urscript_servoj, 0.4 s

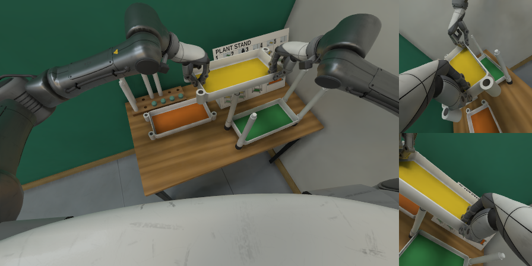R joints 20 71 -23 136 49 -68 43, 548 -314 332, 7 2 -100, 95 30 8, 0, tips 17 44 133, 26 57 135, 7 57 135, -11 46 60. L joints 58 38 -55 123 63 -67 17, 539 -44 335, 3 -7 -100, -31 95 -8, 0, tips 17 -43 133, 26 -56 135, 7 -56 135, -11 -46 60. Torso joints 692. Base. Head -6 61. Camera 120 -8 752, 47 -5 -88, -10 -100 0
servoj([0.3518, 1.2447, -0.4040, 2.3817, 0.8492, -1.1938, 0.7580]) # right
rq_move(255) # right
set_thumb([0.017, 0.044, 0.133]) # right
set_index([0.026, 0.057, 0.135]) # right
set_middle([0.007, 0.057, 0.135]) # right
set_ring([-0.011, 0.046, 0.060]) # right
servoj([1.0194, 0.6569, -0.9566, 2.1499, 1.0921, -1.1639, 0.3025]) # left
rq_move(255) # left
set_thumb([0.017, -0.043, 0.133]) # left
set_index([0.026, -0.056, 0.135]) # left
set_middle([0.007, -0.056, 0.135]) # left
set_ring([-0.011, -0.046, 0.060]) # left
set_torso([0.692])
set_base([0.000, 0.000, 0.0000])
set_head([-0.0989, 1.0696])

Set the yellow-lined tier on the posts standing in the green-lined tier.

servoj([0.0206, 1.4605, -0.1408, 2.3136, 1.0296, -0.9234, 0.5877]) # right
set_thumb([0.023, 0.084, 0.110]) # right
set_index([0.021, 0.036, 0.124]) # right
set_middle([0.005, 0.035, 0.121]) # right
servoj([1.0840, 0.4386, -1.0431, 2.0715, 0.9426, -1.2105, 0.4434]) # left
set_thumb([0.021, -0.084, 0.109]) # left
set_index([0.019, -0.035, 0.124]) # left
set_middle([0.005, -0.035, 0.122]) # left
set_ring([-0.011, -0.045, 0.061]) # left
set_base([0.000, 0.000, 0.0001])
